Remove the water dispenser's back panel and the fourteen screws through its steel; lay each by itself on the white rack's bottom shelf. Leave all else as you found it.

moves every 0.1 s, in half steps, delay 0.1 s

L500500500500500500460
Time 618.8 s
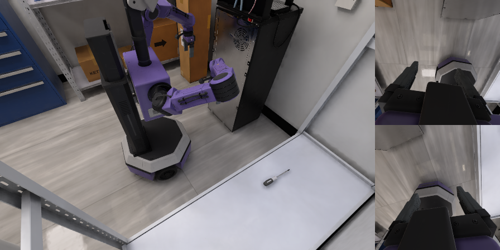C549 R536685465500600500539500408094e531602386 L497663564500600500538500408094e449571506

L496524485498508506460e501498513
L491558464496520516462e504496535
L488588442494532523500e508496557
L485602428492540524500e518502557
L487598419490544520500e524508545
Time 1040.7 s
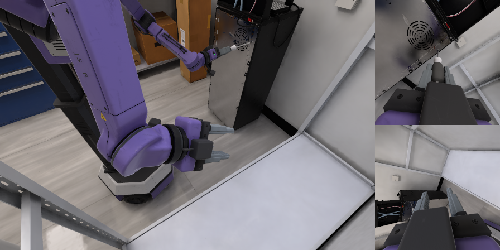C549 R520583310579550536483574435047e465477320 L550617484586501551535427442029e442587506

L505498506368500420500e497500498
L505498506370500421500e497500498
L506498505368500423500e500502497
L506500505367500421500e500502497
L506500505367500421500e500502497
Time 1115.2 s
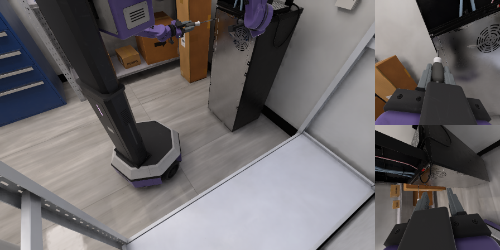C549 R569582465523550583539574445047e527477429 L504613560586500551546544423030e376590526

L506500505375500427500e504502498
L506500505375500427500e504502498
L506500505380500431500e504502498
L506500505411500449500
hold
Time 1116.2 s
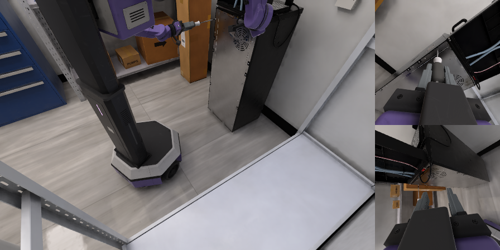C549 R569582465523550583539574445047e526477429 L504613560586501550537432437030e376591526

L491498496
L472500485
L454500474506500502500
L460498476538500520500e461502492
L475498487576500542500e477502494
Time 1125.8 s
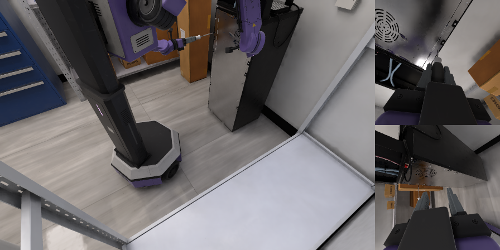C549 R570604465523550583539574445047e527499429 L505634561586499551454544577030e378611528

L502498501423500457500
L498498499465498480500
L497500498505498504500
L497500500532500518500
L497500500560500536500e498500499
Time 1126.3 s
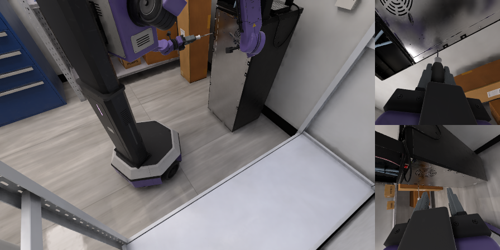C549 R570604465523550583539574445047e526499429 L505634561586500552467576556030e378611527

L499500502587500550500
L500500500606500562500e500500497
L500500500617500567500
L500498500620498569500e500500500
L502498501620498569500
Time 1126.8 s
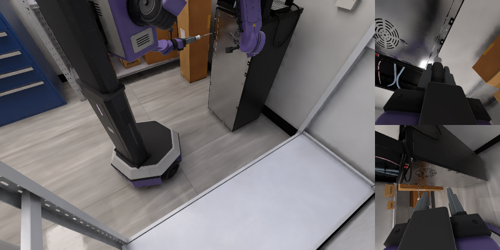C549 R570604465523550583539574445047e527499429 L505634561586499551450514585030e377611528

L500498500620498569500e498502499
L500498500620500569500
L499500502620500569500e500502497
L502500501622500570500
L500500500622500570500e500500497
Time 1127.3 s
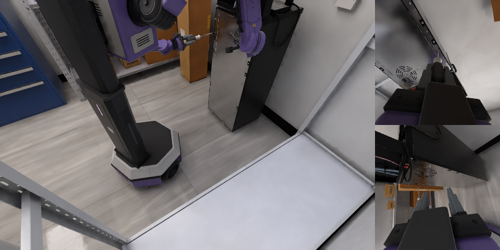C549 R570604465523550583539574445047e526499429 L505634561586499550462434565030e377611528

L500498500620498569500
L500498500620498569500e500500500
L500500500620498569500
L499500502622500570500e500500500
L499500502622500570500
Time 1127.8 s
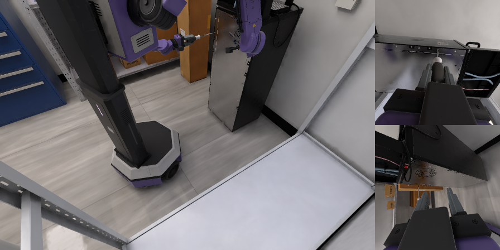C549 R570604465523550583539574445047e527499429 L505635561586500550510402482030e377611528

L499498502622500570500e500500500
L500500500620498569500
L500498500620498569500e502500501
L500500500620498569500
L500498500620500569500e502498504
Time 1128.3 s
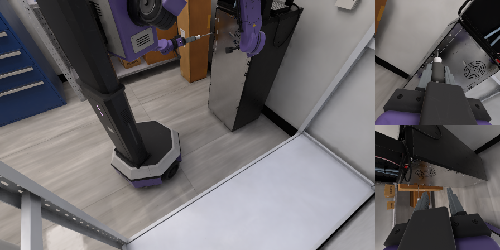C549 R570604465523550583539574445047e527499429 L505635561586501551547460421030e377610529

L499500502622500570500
L499500502622500570500e502498504
L502498501617498567500
L503498502595498556500
L506498505570498540500
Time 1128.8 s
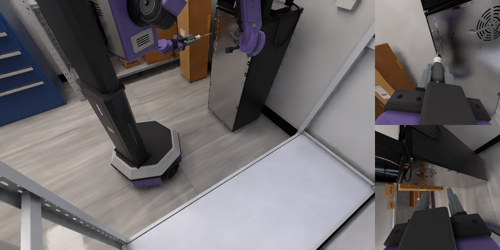C549 R570604465523550583539574445047e527499429 L505635561586501551544551426030e377610530

L505500504540500524500
hold
hold
Le502504494
hold
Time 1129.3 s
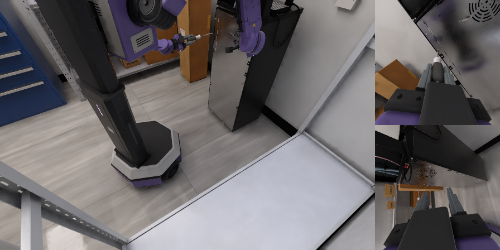C549 R570604465523550583539574445047e526499429 L505635561586501551535573441030e378609531

hold
hold
L505500504460500476500
L506498505421500453500e505502496
L506498505387500434500e504504495
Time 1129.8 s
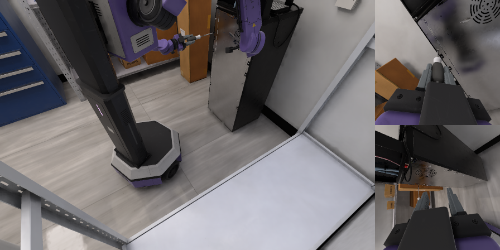C549 R570604465523550583539574445047e526499429 L505635561586500551539566435030e378609530

L506498505373500426500e503504492
L506498505370498424500e505504494
L506498505368498423500e505504494
L506498505368498423500e504502495
L506498505367498421500e505502494
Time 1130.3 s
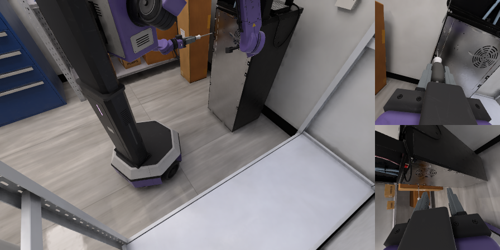C549 R570604465523550583539574445047e526499429 L505635561586501551550485415030e378610529

L506498505367498421500e505502494
L506498505367498421500e505502494
L506498505368498423500e505504494
L506498505368498423500e505504496
L505498506367498421500e505502496
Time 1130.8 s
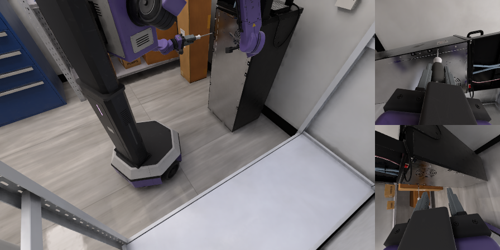C549 R570604465523550583539574445047e527499429 L505634561586500550515404475030e378611529

L505498506367498421500e505502496
L505500506367498421500e505502496
L505500506367498421500e505502496
L506500505368498423500e505502496
L506498505368498423500e505502496
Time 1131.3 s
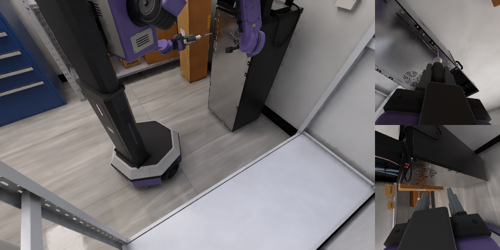C549 R570604465523550583539574445047e526499429 L505634561586500550466426558030e378611528

L506498505368498423500e505502496
L505498506367500421500e505500496
L505500506367500421500e505500496
L506500505367500421500e505500496
L506498505367498421500e505502496
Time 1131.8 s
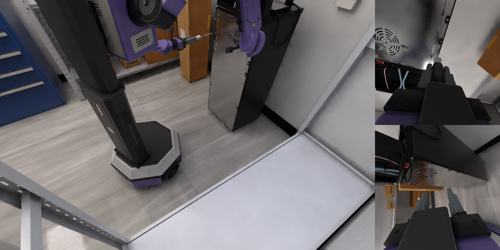C549 R570604465523550583539574445047e526499429 L505634561586499551450520585030e378611528

L505498504375498427500e505502496
L500498503415498451500
L497498500460498476500
L496500499503498500500
L497500500530498517500
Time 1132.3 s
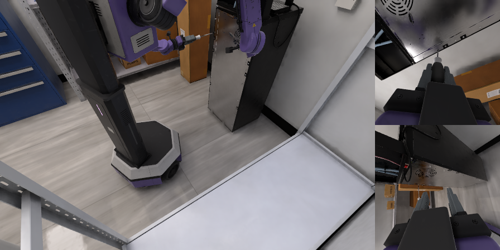C549 R570604465523550583539574445047e526499429 L505634561586500551468578554030e377611527

L497500500561498534500e500502497
L500498500587500550500
L500498500606498562500e500502497
L500498500615498566500
L500498500619498568500e500500497
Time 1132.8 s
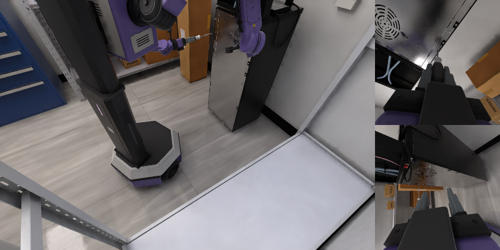C549 R570604465523550583539574445047e526499429 L505634561586499551452532581030e377611528

L500500503620500569500
L499498502622500570500e500502497
L499500502622498570500
L500500500622498570500e501502496
L500500500620498569500
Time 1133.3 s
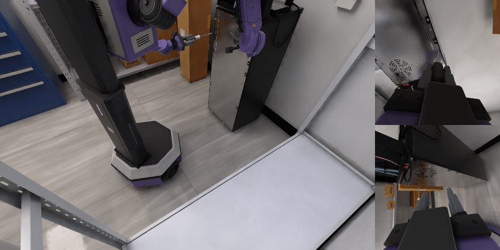C549 R570604465523550583539574445047e527499429 L505634561586499550456449574030e377611528

L500498500620498569500e500500497
L500498500620500569500
L502498501620500569500e498502499
L502500501622500570500
L500500500622498570500e501502498
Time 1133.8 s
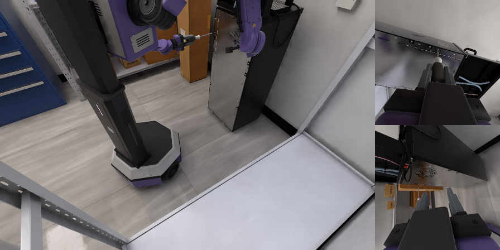C549 R570604465523550583539574445047e527499429 L505634561587500550501400499030e377611528

L500500500622498570500
L499498502620498569500e500498500
L499498502620500569500
L499498502620500569500e500500500
L500498500622500570500
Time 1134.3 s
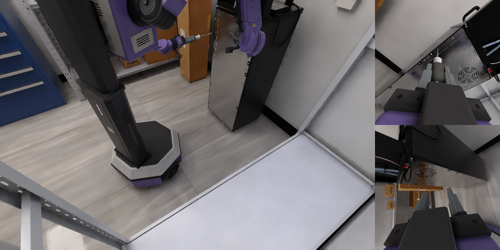C549 R570604465523550583539574445047e527499429 L505635561586501550542443429030e377611528

L500500500622498570500e502500501
L500500500622498570500
L499500502620498569500e503498502
L500500503617498567500
L502498504595498556500
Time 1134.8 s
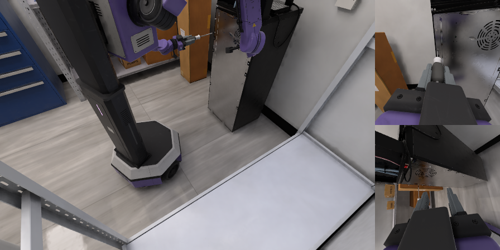C549 R570604465523550583539574445047e526499429 L505635561586501551548535420030e377610530

L506498505570498540500e507498500
L506498505540498524500e506500499
Le505502496
hold
hold
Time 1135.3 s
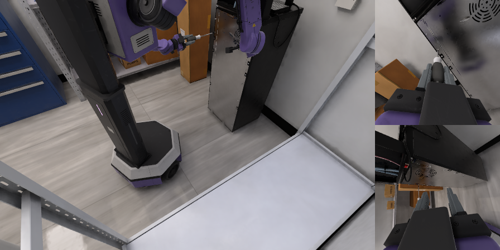C549 R570604465523550583539574445047e527499429 L505634561586501552535573441030e378610530

hold
hold
L505500504460500476500
L506500505421500453500e504502495
L506500505389500432500e502504494
L506498505374500424500e503506492
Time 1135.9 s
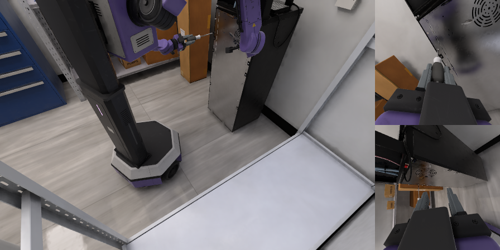C549 R570604465523550583539574445047e526499429 L505634561586501552539566435030e378610530

L506498505370500424500e503504492
L506496505368500423500e502502494
L506498505368498423500e505502494
L506498505367498421500e505502494
L506498505367498421500e504502495
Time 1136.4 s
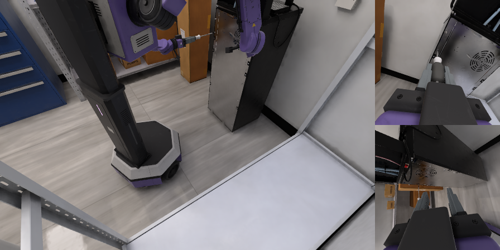C549 R570604465523550583539574445047e526499429 L505635561586501551548465419030e377611529

L506498505367498421500e505502496
L506498505367498421500e505504496
L506498505367498421500e505502496
L506498505368498423500e505502496
L506498505368498423500e505502496
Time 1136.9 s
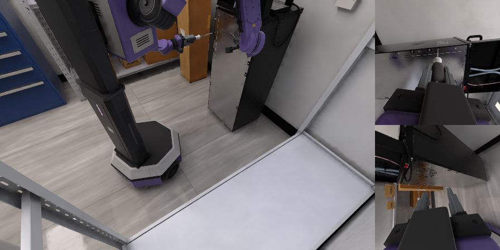C549 R570604465523550583539574445047e526499429 L505635561586500550509402484030e377611528

L505498506367498421500e505502496
L505498506367498421500e505502496
L505498506367498421500e505500496
L506500505368498423500e506502495
L506500505368498423500e506502495
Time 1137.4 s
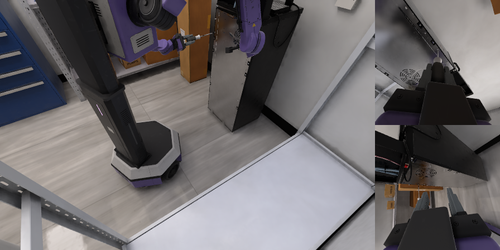C549 R570604465523550583539574445047e526499429 L505634561586500550462434565030e377611528

L506500505367498421500e506502495
L506498505367498421500e505500496
L505498506367500421500e505500496
L505498506367500421500e504500498
L505500504375498427500e504502498
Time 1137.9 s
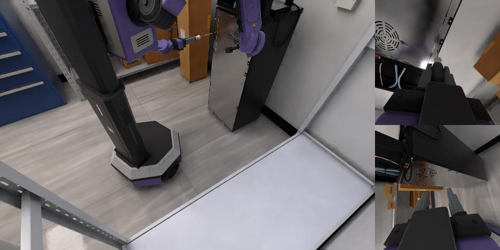C549 R570604465523550583539574445047e527499429 L505634561586499551452530582030e377611527

L502498501416498449500
L497498500460498476500
L496498499503498500500
L497500500528498515500e498502496
L498500499561498534500
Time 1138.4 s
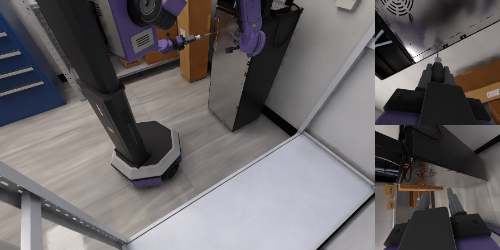C549 R570604465523550583539574445047e526499429 L505634561586500551468577554030e377611527

L498498499587498550500e501502496
L498498499606498562500
L500498500615498566500e500500497
L499500502620500569500
L500500503622500570500e500502497
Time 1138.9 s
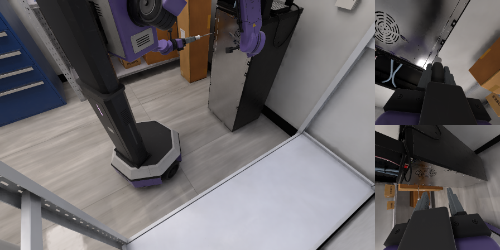C549 R570604465523550583539574445047e526499429 L505634561586499551450524584030e377611527

L500500500622498570500
L500500500620498569500e501502496
L500500500620498569500
L499498502620498569500e498500499
L499498502620498569500e498500499
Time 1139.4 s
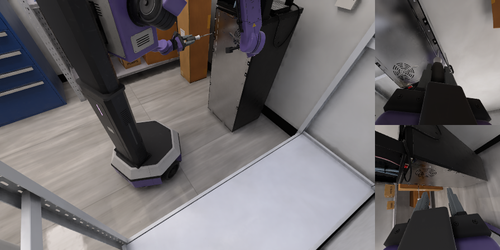C549 R570604465523550583539574445047e526499429 L505635561586500550462434565030e377611527

L500498500620500569500e500502497
L500498500622498570500
L502498501622498570500e500500500
L502498501622498570500e500500500
L500498503620500569500
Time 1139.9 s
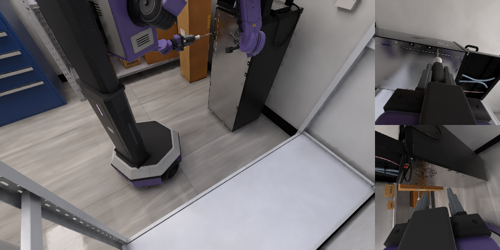C549 R570604465523550583539574445047e526499429 L504635561586500550501400499030e376611527

L500498503620500569500e502498501
L499500502620500569500
L500500500622498570500e501500498
L500500500622498570500
L500500500622498570500e502500501
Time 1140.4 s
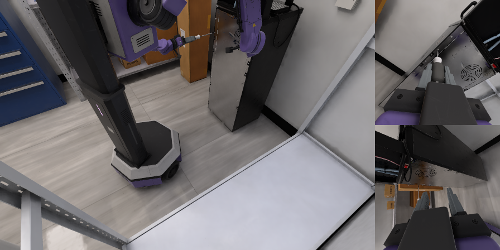C549 R570604465523550583539574445047e527499429 L505634561586501551545452425030e377611528

L499498502620498569500
L499498502620498569500e500498503
L500498503616498569500
L502498504595498556500e504498501
L506500505570498540500
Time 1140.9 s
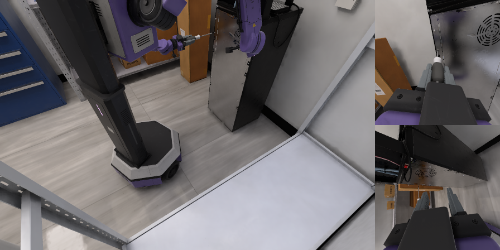C549 R570604465523550583539574445047e526499429 L504634561586501551546543423030e377610529

L506500505541500522500
hold
hold
L502498504502498501500
hold
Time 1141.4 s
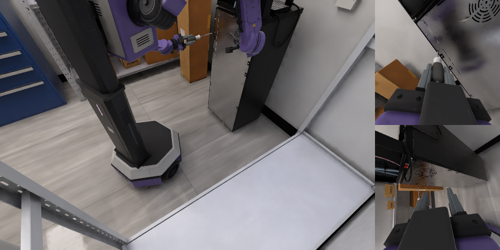C549 R570604465523550583539574445047e527499429 L505635561586500551535572441030e378610530

hold
hold
L505500504460498476500e504504495
L506500505421500453500
L506500505389500432500e505504494
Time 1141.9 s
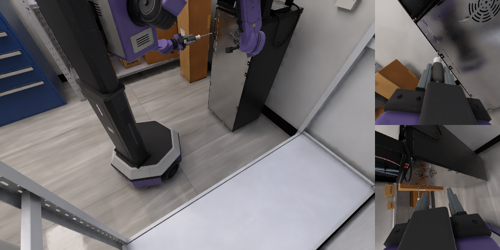C549 R570604465523550583539574445047e527499429 L505634561586501551536570438030e377610530

L506500505376500426500e503504492
L506498505370498424500e504504491
L506498505368498423500e505504494
L506498505368498423500e505502494
L506498505368498423500e504502495
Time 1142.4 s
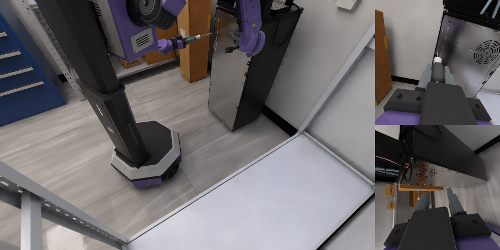C549 R570604465523550583539574445047e526499429 L505635561586501551550485415030e377611529

L506498505368498423500e504502495
L506498505367498421500e505502496
L506500505367498421500e505502496
L505500506367498421500e505502496
L505500506368498423500e505502496
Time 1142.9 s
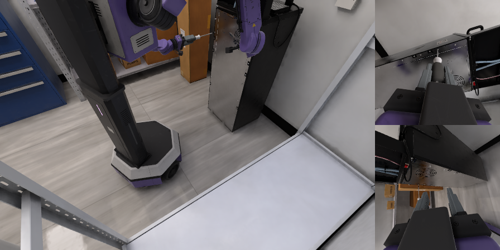C549 R570604465523550583539574445047e526499429 L505634561586501551520408467030e377611528

L505500506368498423500e505502496
L506500505368498423500e505502496
L506500505367498421500e505502496
L506500505367498421500e505500496
L506500505367498421500e505500496
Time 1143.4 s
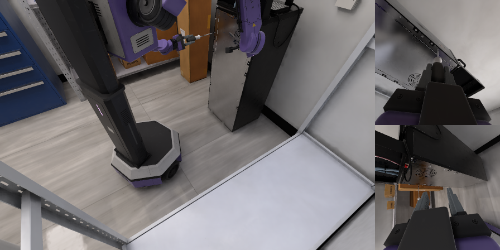C549 R570604465523550583539574445047e526499429 L505634561586500551474414544030e377611527

L506500505368498423500e505500496
L505500506368500423500e505500496
L505500506368500423500e504500498
L505500506367500421500e504502498
L506498505367498421500e506502499
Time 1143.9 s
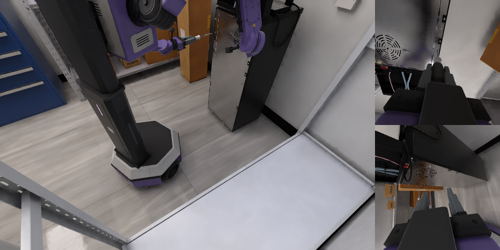C549 R570604465523550583539574445047e527499429 L505634561586499551450509586030e377611527

L505498504375498427500e504502498
L502498501415498451500
L497500500462498478500
L496500499503498500500
L497500500530498517500
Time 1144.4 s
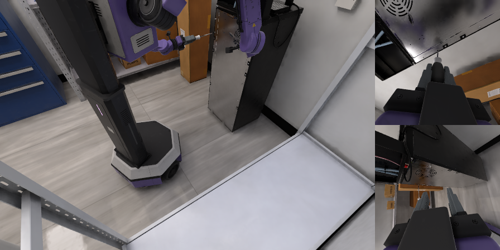C549 R570604465523550583539574445047e526499429 L505634561586500551468578554030e377612527

L497500500560498533500e500500497
L498498499587498550500
L498500499606500562500e498502496
L500500500617498567500
L499500502620500569500e500502497
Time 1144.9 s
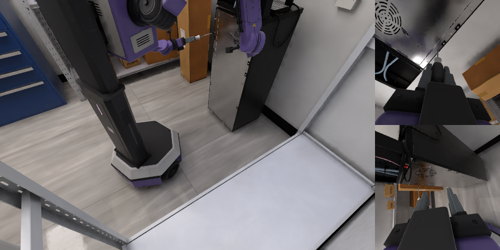C549 R570604465523550583539574445047e527499429 L504634561586499551453541578030e377612527

L502500501620500569500
L499498502620498569500e498500499
L500498500620498569500
L500498500620498569500e498502499
L500500500622498570500
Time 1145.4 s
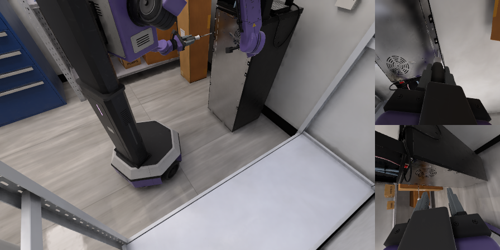C549 R570604465523550583539574445047e526499429 L504634561586499551456449574030e376612527

L500500500622498570500e500502497
L500498500622500570500e500500497
L499498502619500571500
L502498501620498569500e500500500
L502500501620498569500e500500500
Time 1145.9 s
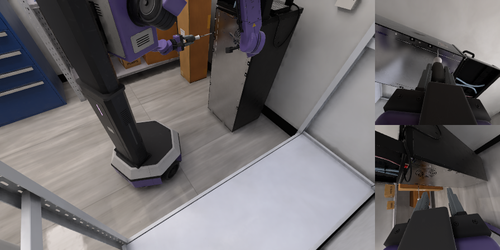C549 R570604465523550583539574445047e526499429 L504634561586500550496400507030e376612527

L499500502622498570500
L499498502622498570500e500498500
L499498502622500570500
L500500500620498569500e500500500
L500500500620498569500
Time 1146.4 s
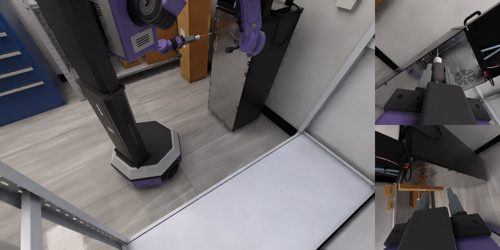C549 R570604465523550583539574445047e526499429 L504635561586501551539436434030e376611528

L500498500620498569500e503500500
L502498501621498572500
L500498503621500572500e502498501
L500498503616498569500
L502500504595500556500
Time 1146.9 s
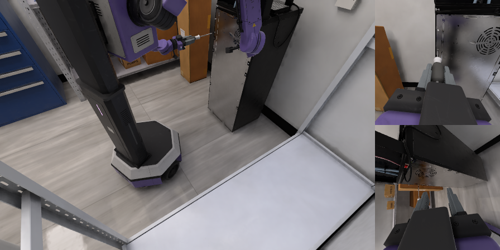C549 R570604465523550583539574445047e526499429 L504634561586501551549526417030e377611529

L506500505570498540500e507500500
L506500505541498522500e507502497
Le505502496
hold
hold
